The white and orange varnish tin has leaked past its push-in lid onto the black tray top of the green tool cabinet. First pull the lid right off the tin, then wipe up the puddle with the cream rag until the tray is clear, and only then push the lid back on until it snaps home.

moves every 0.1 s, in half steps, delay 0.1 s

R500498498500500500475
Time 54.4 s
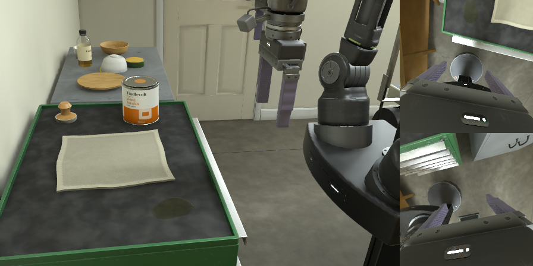C527 R557584581500600500481500598110e619511523 L543584440500600500481500598110e627511441

R493500495 L495502507501502504500
R480502488500502502500 L485506518503504509500
R459504478499504504500 L469512537503508517500
R437506466499504504500 L451520558504514525500
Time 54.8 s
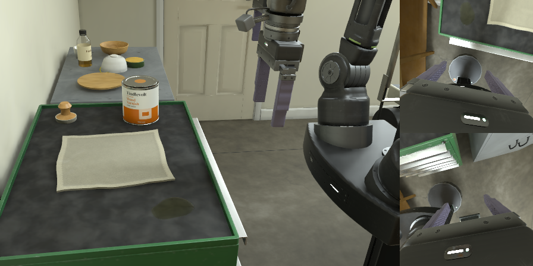C527 R552585578499600500483500599089e618511524 L539585445493600501485498599110e628511441

R420508459501504504500 L438524572505518531500
R412508456501506506500e469498523 L434524575506518534500
R410508455499508508500e467498527 L433524579508518534500
R411508454499508508500e465500534 L433524579508518534500
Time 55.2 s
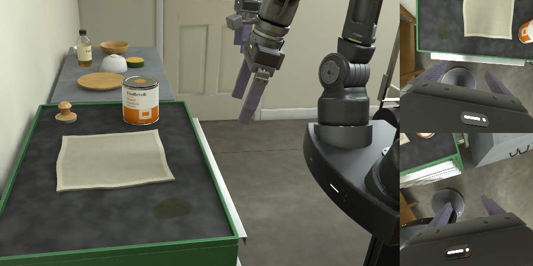C527 R533587569495600500487499599085e611510530 L525591462471595508499492600110e627512444

R411508454499506508500e462502540 L433522579508518536500
R411508454499506508500 L435522580508518536500
R410508455499506508500 L435522580508518536500
R412508456501506506500 L435522580508518536500
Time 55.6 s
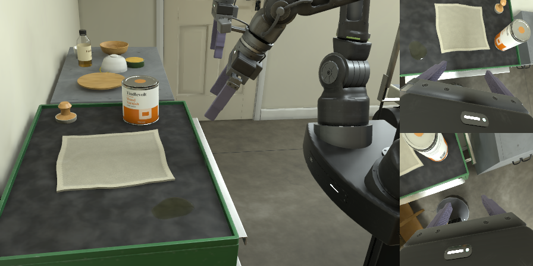C527 R514589559491600500492500600085e602512541 L510596479450585518515489598110e623513448

R410508455501506508500 L437520580508518536500
R411508454499506508500 L437518580508518536500
R416506457499506508500 L442518575508518534500
R424506460499506506500 L447516568507516530500
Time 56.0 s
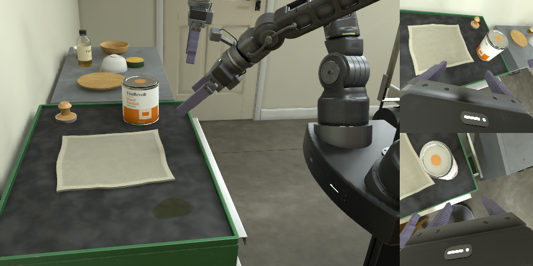C527 R494591550487599500497500600085e587521560 L496602497433569529531490595110e611514450

R435504464501504506500 L454510555505512527500
R452504473501504504500 L464506542506510521500e453514502
R469502482499504504500e468514498 L480504531505508515500e474514518
R476500486499502504500e477506492 L486504534504510513500e479514525
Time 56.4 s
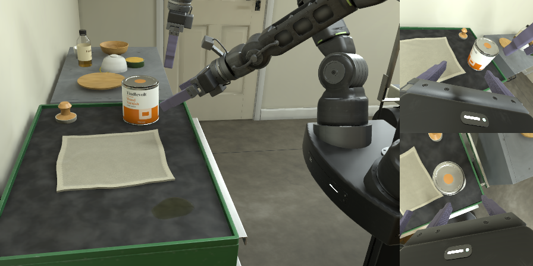C527 R482592544484599500500500600085e575528564 L488604507426557536539493592110e602517451

R476500486e477508492 L485506528504508511500e482514523
R474502485500502502500e475510491 L482504521504506511500e482516523
R475502483500502502500e477508490 L482506521502504511500e483516525
R467500480501502504500e470510485 L476506532501506514500e481524539
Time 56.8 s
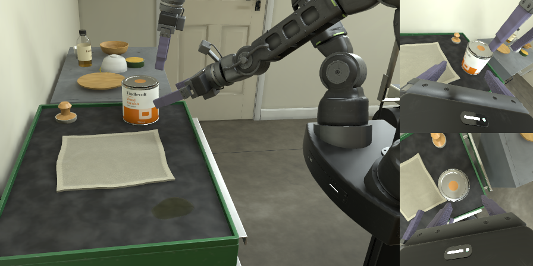C527 R476593541483599500501500600085e570529562 L484605513424550541544494590110e598521456

R444504470501504506500e450518471 L462510552504512523500e475546569
R435506466499506506500e444522461 L457514559506514525500e475558583
R450504473e457516466 L467512549504512521500e483554570
R475498483e478508478 L483504527503506515500e493536548
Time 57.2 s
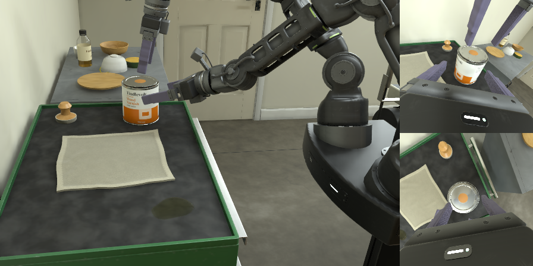C527 R464594535480598501504500600085e560533555 L475609524421537549552499585110e593531471

R493496493 L496498509e498518522
R501496496502500502500 Le499506506
R502498498 L502498498500500500500
hold
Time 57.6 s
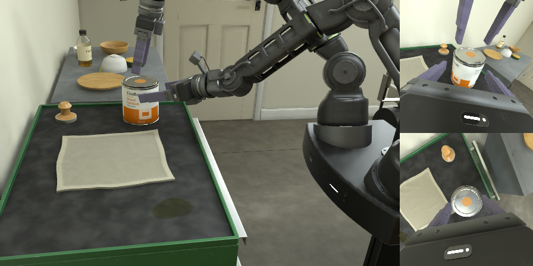C527 R463594534479598501504500600085e559534554 L475609526420534550553500585110e593533474

hold
hold
hold
R505496497 L503494496
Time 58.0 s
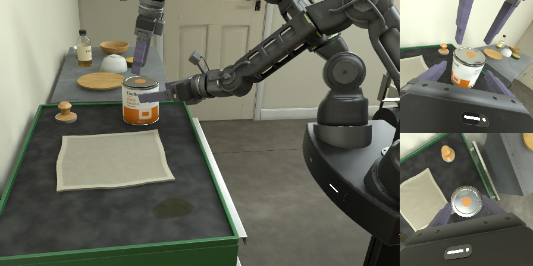C527 R463594534479598501504500600085e559534554 L474609526420534550553500585110e593533473

L505494497
hold
hold
hold
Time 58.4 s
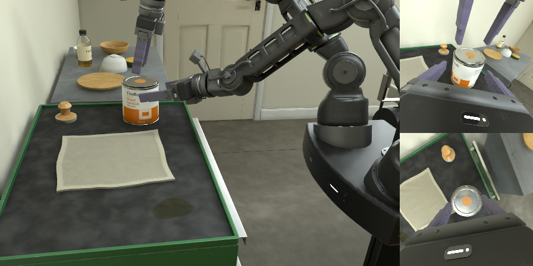C527 R463594534479598501504500600085e559533554 L475608525420534550553500585110e594533473

R500506498 L495510503e497516518
R496518497 L488520512500502500500e494532533
R492528497 L478524522e489544541
R492530497 L467524527e480548533
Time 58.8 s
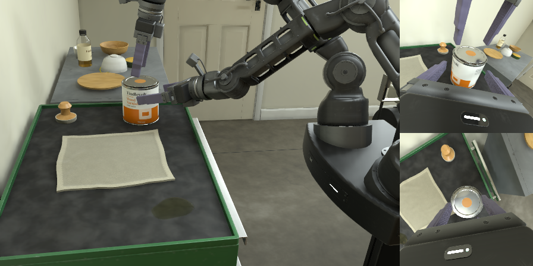C527 R462598534479598501504500600085e558535554 L471612528421534551554500584110e592538479

R496524497 L461522527e468546521
R500518498 L459518527
R504510499 L466512520e474538512
R504506499 L475508514e485536516
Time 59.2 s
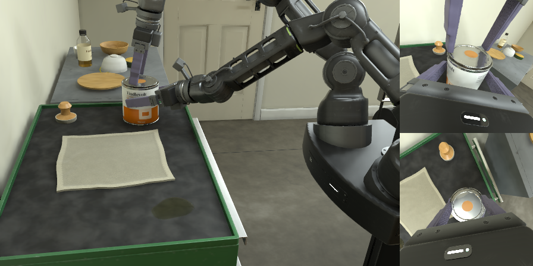C527 R461602534479598501504500600085e557535554 L462617534421534551554500584110e586547482

L489502506
L500500502
L502498498
L502496498500500500460
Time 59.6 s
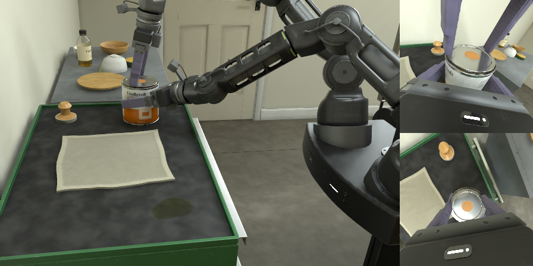C527 R461602534479598501504500600085e557535554 L461618536421534551554500584110e585550484

L502496498500500500460
L502498498502500500460
hold
L503498496500500500460
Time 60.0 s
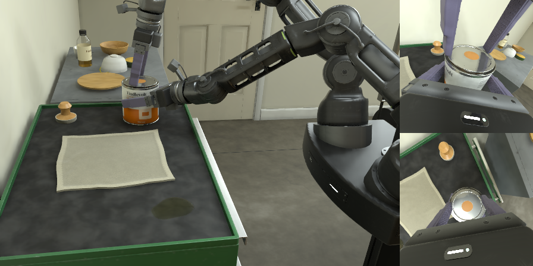C527 R461602534479598501504500600085e557535554 L461617536421534551554500584106e585550484

L503498496500500500490
L503498496500500500490
L503498496500500500490
hold
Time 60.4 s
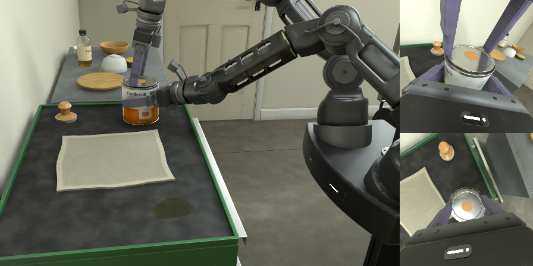C527 R461602534479598501504500600085e557536554 L461617536421534551554500584106e585550484

hold
R502502498
hold
hold
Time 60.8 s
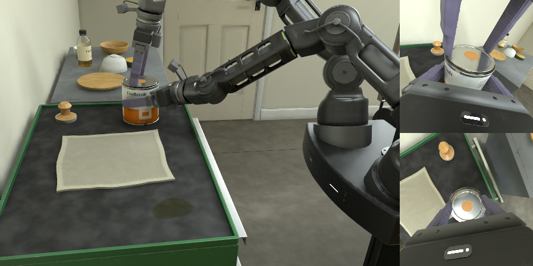C527 R461602534479598501505500600085e557536554 L461617536421534551554500584106e585550484

hold
R502500498500500500525
R503496496
hold
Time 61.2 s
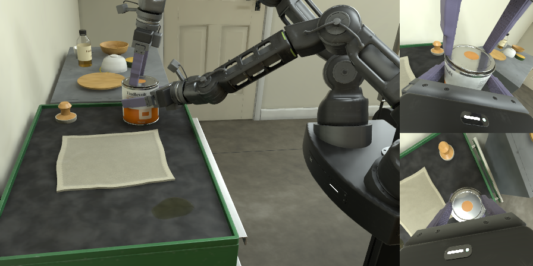C527 R461602534480598501505500600085e557536554 L461617536421534551554500584106e585550484

hold
hold
hold
hold
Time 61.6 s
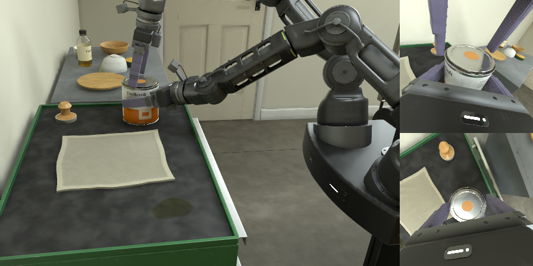C527 R461602534479598501505500600110e557536554 L461617535421534551554500584106e585550484

hold
R502502498
R502506498500500500460
R502504500500500500460
